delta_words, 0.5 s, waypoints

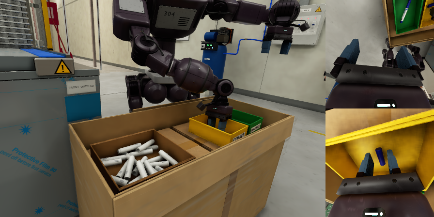R 244 307 691, -4 99 -16, -62 10 78, 36. L 517 -19 866, 0 100 0, -97 0 -23, 94. Camera 754, 2 32 95, 100 -6 0

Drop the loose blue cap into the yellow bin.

R up 95 near 1 tipaway 0 open 26 L right 0
